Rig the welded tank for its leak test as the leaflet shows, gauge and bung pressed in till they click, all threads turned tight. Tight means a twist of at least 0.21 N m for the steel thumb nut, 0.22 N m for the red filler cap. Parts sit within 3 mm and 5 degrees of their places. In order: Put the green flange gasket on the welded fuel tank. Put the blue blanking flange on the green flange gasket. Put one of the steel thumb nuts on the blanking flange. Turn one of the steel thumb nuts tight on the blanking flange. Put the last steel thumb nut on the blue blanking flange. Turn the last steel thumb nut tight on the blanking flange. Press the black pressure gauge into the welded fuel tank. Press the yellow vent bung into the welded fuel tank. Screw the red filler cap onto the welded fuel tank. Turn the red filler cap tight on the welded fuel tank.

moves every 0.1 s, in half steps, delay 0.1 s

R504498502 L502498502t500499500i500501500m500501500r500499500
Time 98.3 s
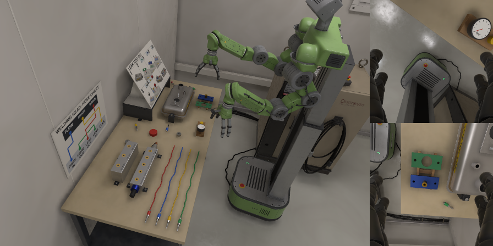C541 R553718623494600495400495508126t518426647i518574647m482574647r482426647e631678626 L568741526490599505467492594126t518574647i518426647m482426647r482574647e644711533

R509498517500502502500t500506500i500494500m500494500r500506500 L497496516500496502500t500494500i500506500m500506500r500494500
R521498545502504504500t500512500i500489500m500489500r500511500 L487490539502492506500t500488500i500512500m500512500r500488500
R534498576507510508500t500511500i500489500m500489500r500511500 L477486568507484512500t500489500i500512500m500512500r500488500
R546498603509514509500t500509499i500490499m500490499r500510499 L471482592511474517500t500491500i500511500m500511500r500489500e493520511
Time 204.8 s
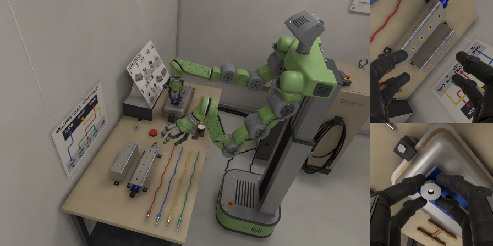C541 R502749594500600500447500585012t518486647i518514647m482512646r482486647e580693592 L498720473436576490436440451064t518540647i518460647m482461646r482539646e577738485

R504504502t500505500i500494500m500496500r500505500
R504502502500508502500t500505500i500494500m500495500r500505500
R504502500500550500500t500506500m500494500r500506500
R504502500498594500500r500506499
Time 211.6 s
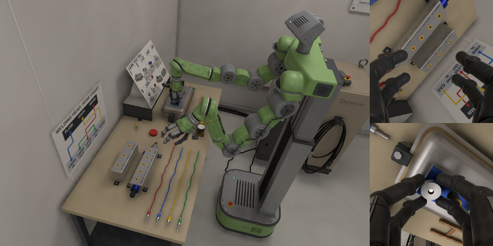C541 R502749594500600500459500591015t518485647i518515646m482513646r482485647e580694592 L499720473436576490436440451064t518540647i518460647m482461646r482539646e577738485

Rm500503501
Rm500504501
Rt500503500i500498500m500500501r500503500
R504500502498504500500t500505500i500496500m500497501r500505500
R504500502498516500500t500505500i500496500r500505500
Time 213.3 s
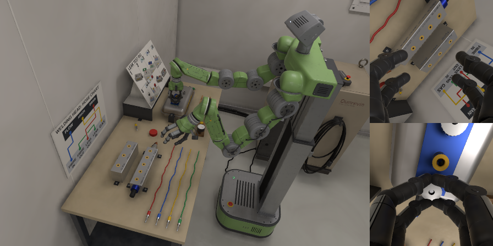C541 R502750594500600500600500495000t519495646i518507645m482507645r482494645e578704592 L498720473436576490436440451064t518540647i518460647m482461646r482539646e577738485

R504498502500620500500
R504498502500620500500
R502498502500620500500
R502498502500622500500
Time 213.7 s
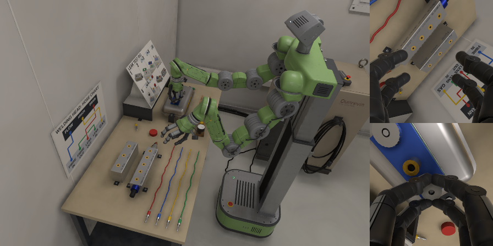C541 R502750594500600500561500421000t519495646i518506645m482506646r482495645e577707592 L498720473436576490436440451064t518540647i518460647m482461646r482539646e577738485

R504498502500622500500
R502498502500620500500
R502498502500620500500
R502496502500622500500
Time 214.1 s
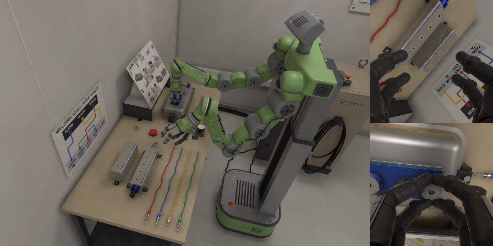C541 R502750594501600500479500402000t519495646i518506645m482506645r482495645e577709592 L499720473436576490436440451064t518540647i518460647m482461646r482539646e577738485

R502498502500620500500
R502498502500620500500
R504498502500620500500
R504498502500620502500
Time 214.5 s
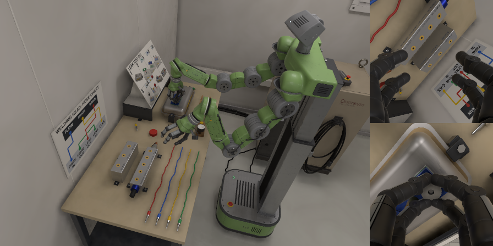C541 R502750594501600500412500452000t519495646i518506645m482505645r482494645e576710592 L499720473436576490436440451064t518540647i518460647m482461646r482539646e577738485

R504498502500622502500
R504498502500622500500
R502498502500620500500
R502498502500612500500
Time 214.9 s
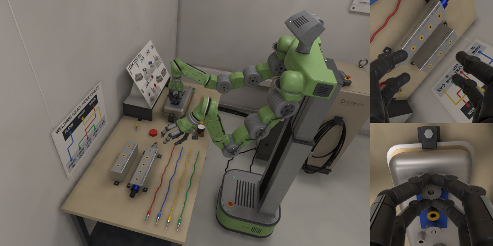C541 R502750595500600500407500537000t519495646i518506645m482505645r482494645e576712592 L499720473436576490436440451064t518540647i518460647m482461646r482539646e577738485

R504498500500574500500
hold
Rt499506497i500492496m500491496r500510496
Rt499505498i500493497m500492497r500509497
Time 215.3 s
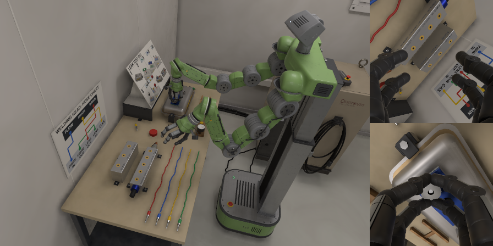C541 R502750595500600500439500579000t519494646i518505645m482505645r482494645e576712592 L499720473436576490436440451064t518540647i518460647m482461646r482539646e577738485

Rr500509496
R502498502500496502500t499502498i500497498m500495497r500505497
R502498502500494502500t499496500i500504500m500503500r500497500
R504496500500492500500t499492501i500508501m500509501r500492501
R504494500500484500500t499492501i500509502m500510502r500492501
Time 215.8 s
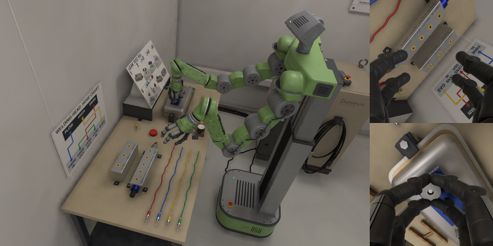C541 R502750595500600500437500578000t519493646i518507645m482506645r482492646e576712592 L499720473436576490436440451064t518540647i518460647m482461646r482539646e577738485

R504492500500446500500t499493501i500508502m500509501r500492501
R504492500500406500500i500504501r500495500
R504492500500384500500t500499500i500501500m500501500r500499500
R504496502500380500500t500501500m500499500
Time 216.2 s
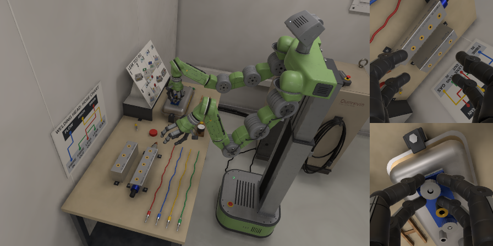C541 R502749594500600500414500550016t518484647i518516647m482516647r482484647e576711592 L498720473436576490436440451064t518540647i518460647m482461646r482539646e577738485

R504498502500380500500
R506498502500380500500r500501500
R504498502500380500500
R504498502500380500500
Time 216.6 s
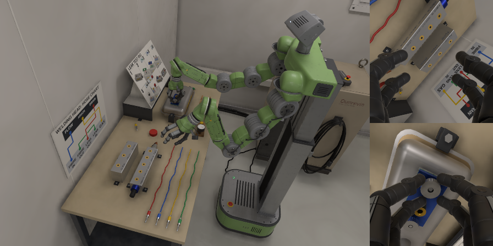C541 R502749595500600500406500467015t518485647i518515647m482515647r482484647e576710592 L498720473436576490436440451064t518540647i518460647m482461646r482539646e577738485

R504498502500380500500
R504498502500380500500
R504498502500380500500
R504498500500380500500
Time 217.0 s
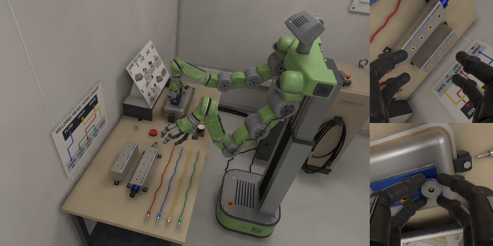C541 R502749595500600500464500407015t518485647i518515647m482515647r482485647e577708592 L498720473436576490436440451064t518540647i518460647m482461646r482539646e577738485

R504498500500380500500
R504498500500380500500
R504498502500380500500
R504500502500380500500
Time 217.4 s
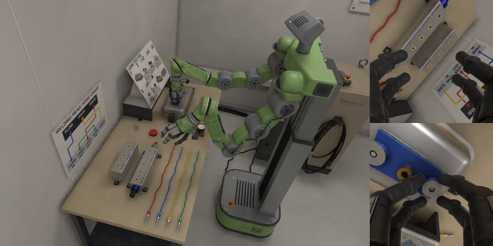C541 R502749595500600500547500412015t518485647i518515647m482515647r482485647e577706592 L498720473436576490436440451064t518540647i518460647m482461646r482539646e577738485

R504498500500380500500
R504498500500380500500
R504498500500380502500
R504498502500380502500
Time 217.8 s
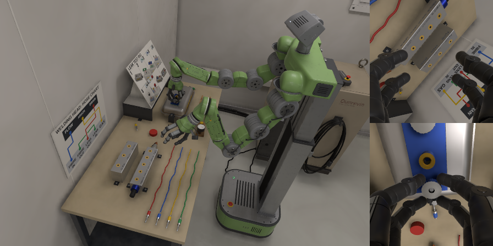C541 R502749595501600500598499479015t518485647i518515647m482515647r482485647e578703592 L498720473436576490436440451064t518540647i518460647m482461646r482539646e577738485

R504498502500380500500
R502498502500380500500
R502496502500380500500
R504500502500382500500
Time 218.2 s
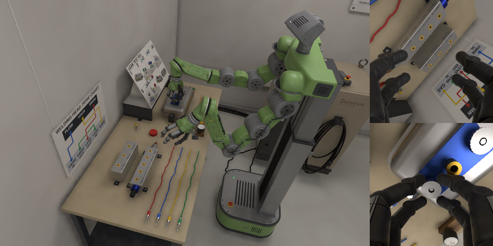C541 R502749594500600500579500561014t518485647i518515647m482515647r482485647e579699591 L499720473436576490436440451064t518540647i518460647m482461646r482539646e577738485

R504500502498382500500
R504502502498380500500
R502502502500380502500
R502504500500388502500e498498500
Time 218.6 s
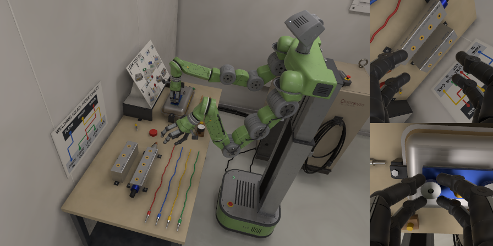C541 R502749595500600500506500600014t518485647i518515647m482515647r482485647e580695592 L498720473436576490436440451064t518540647i518460647m482461646r482539646e577738485

R504504500500428500500
R504504502500472500500
Rm500504501
hold
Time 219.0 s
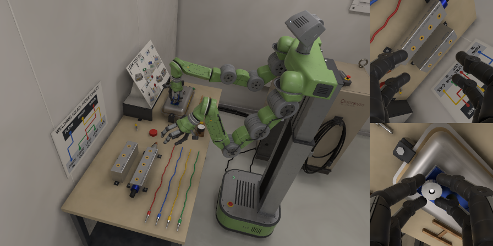C541 R503750594500600500454500589014t518485647i518515647m482512646r482485647e580695592 L499720472436576490436440451064t518540647i518460647m482461646r482539646e577738485

Rt500504500i500497500m500504502r500503500
R504502504500504500500t500506500i500495500m500503502r500505500
R502502502500514500500t500506500i500495500r500505500
R502502502498554500500t500506500i500495500m500503501r500501500
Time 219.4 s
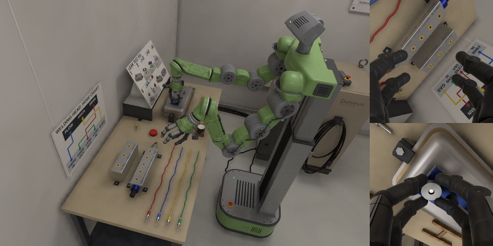C541 R502750594499600501457499590005t518490647i518511647m482512646r482487647e580695591 L499720473436576490436440451064t518540647i518460647m482461646r482539646e577738485

R504502504498596500500t500506500i500495500
R504502504500618500500t500501499i500494499
R504502502500622500500t500504498i500497499m500496499r500504499
R504500500500622500500t500507497i500493497m500490497r500510497
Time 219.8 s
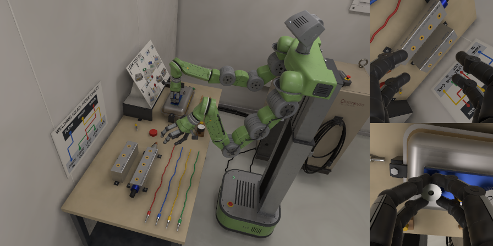C541 R502750595500600500520500598000t518492647i518507647m482514647r482488647e579698592 L498720473436576490436440451064t518540647i518460647m482461646r482539646e577738485

R504498502500622500500t500511495i500489494m500485494r500514494
R504498502500622500500i500488494r500514494
R504498502500622502500m500489495
R504496502500620502500t500508496
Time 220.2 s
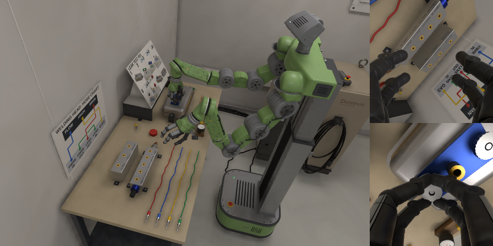C541 R502751595500600500588500548000t519496646i518505645m482509645r482493646e579702592 L498720473436576490436440451064t518540647i518460647m482461646r482539646e577738485

R504496502500620500500
R502496500500620500500
R502496500500620500500
R504496500500622500500
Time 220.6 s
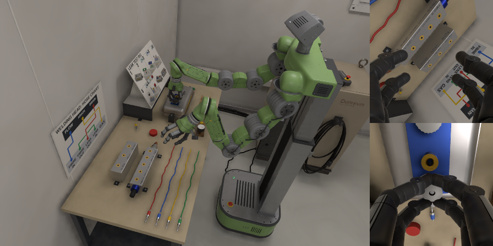C541 R502751595500600501593500464000t519497645i518505645m482509645r482493645e578705592 L498720473436576490436440451064t518540647i518460647m482461646r482539646e577738485

R504496500500620500500
R502496500500620500500
R502496500500622500500
R502496500500622500500
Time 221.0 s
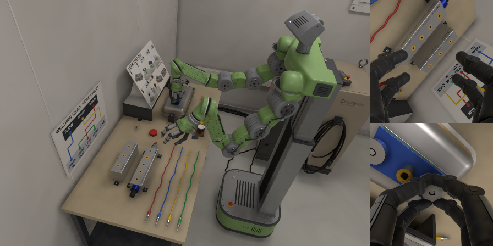C541 R503751595500600500533500406000t519497645i518505645m482509645r482494645e577708592 L499720473436576490436440451064t518540647i518460647m482461646r482539646e577738485

R502496500500620500500
R500496500500620500500
R500496500500620500500
R500496502500620502500
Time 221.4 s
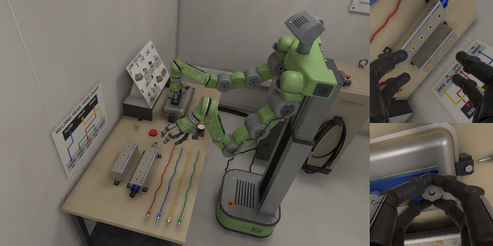C541 R503751595501600500449500414000t520497645i518505645m482508645r482493645e576710592 L499720473436576490436440451064t518540647i518460647m482461646r482539646e577738485

R500496502500620502500
R502498502500622500500
R502496502500622500500
R502496502500622502500
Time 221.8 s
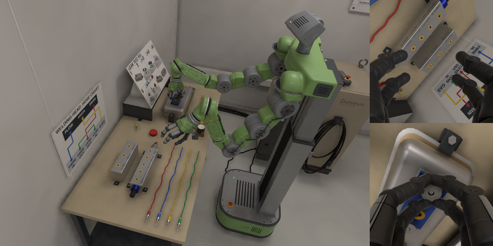C541 R503751594501600500401501483000t520496646i518504645m482508645r482494645e576711592 L499720473436576490436440451064t518540647i518460647m482461646r482539646e577738485

R502496502500620502500
R502496502500620502500
R502496502500612500500
R502496502500572500500
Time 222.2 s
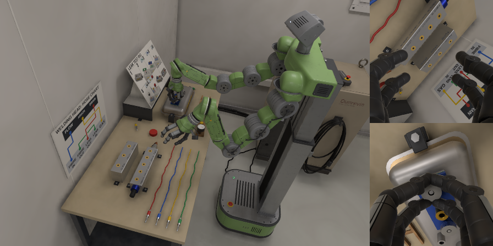C541 R502751594500600500423500564000t520496645i518504645m482508645r482493645e576712592 L499720473436576490436440451064t518540647i518460647m482461646r482539646e577738485

R502496502500528502500
R502496502500506502500
hold
hold
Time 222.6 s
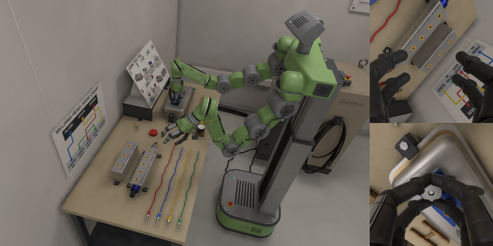C541 R502751594500600500439500579000t520496645i518504645m482508645r482493645e576712592 L499720473436576490436440451064t518540647i518460647m482461646r482539646e577738485

R502496502500494500500
R502496502500492500500t499503498i500496497m500495498r500506497
R502494502500490500500t499495500i500504500m500502500r500498499
R502492502500482502500t499489501i500510501m500507502r500493501
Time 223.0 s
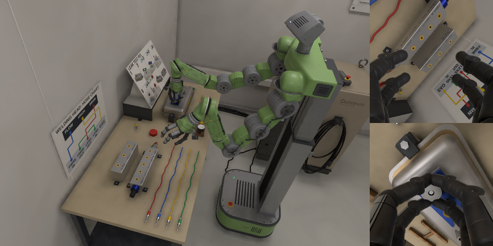C541 R502751594500600500436500577000t519495645i518505645m482508645r482492646e576712592 L499720473436576490436440451064t518540647i518460647m482461646r482539646e577738485

R502488502500446502500t499489501i500511502m500508502r500493501
R504486502500406500500t499491501i500510502m500508502r500494501
R506490500500386500500t500496501i500504501m500504501r500496501
R506496500500382500500t500500501m500501500r500499500
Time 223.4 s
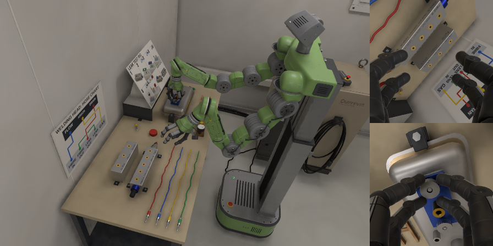C541 R502749595500600500409500541016t518484646i518516647m482515647r482485647e576711592 L498720473436576490436440451064t518540647i518460647m482461646r482539646e577738485

R504498500500382500500t500501500i500499500m500499500
R504500502500382498500r500501500
R504498502500382500500r500501500
R504498502500380500500
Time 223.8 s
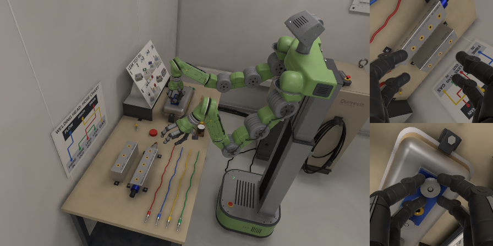C541 R502749595500600500409500459015t518485647i518515647m482515647r482484647e576710592 L498720473436576490436440451064t518540647i518460647m482461646r482539646e577738485

R504500502500382500500
R504498502500382500500
R504498502500382500500
R504498500500382500500
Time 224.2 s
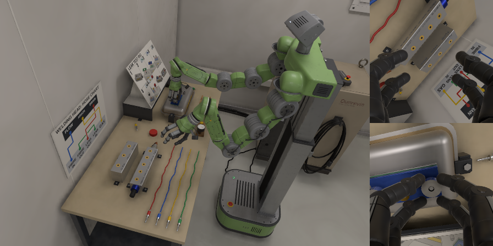C541 R502749595500600500471500404015t518485647i518515647m482515647r482485647e576708592 L498720473436576490436440451064t518540647i518460647m482461646r482539646e577738485

R504498500500382500500
R504498500500382500500
R504498502500382500500
R504498500500382500500
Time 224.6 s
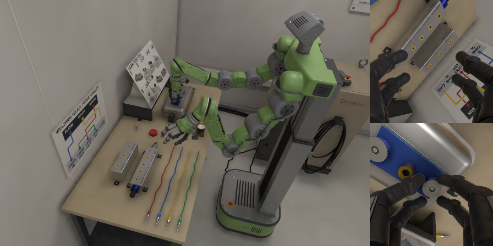C541 R502749595501600500552500415015t518485647i518515647m482515647r482485647e577706592 L498720473436576490436440451064t518540647i518460647m482461646r482539646e577738485

R504498502500382500500
R504498500500382502500
R504498502500382500500
R504498500500382500500
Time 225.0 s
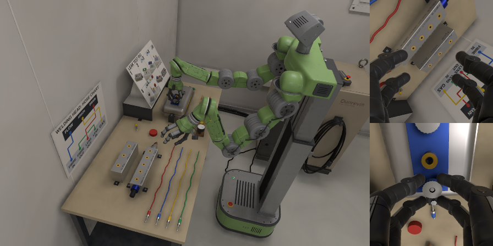C541 R502749594500600500599500483015t518485647i518515647m482515647r482485647e578703592 L498720473436576490436440451064t518540647i518460647m482461646r482539646e577738485

R502496502500382500500
R504500500500382500500e502490502
R504502502500382500500
R504504502500382500500
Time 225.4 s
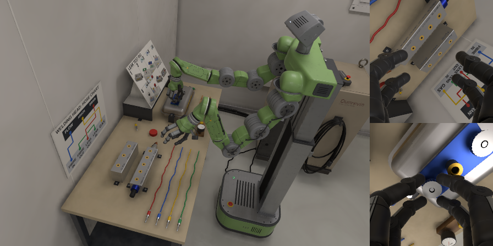C541 R502749594500600501578499563014t518485647i518515647m482515647r482485647e578700591 L498720473436576490436440451064t518540647i518460647m482461646r482539646e577738485

R504506502498382500500
R504506500498390500500
R504504502500430502500
R502500502500472502500
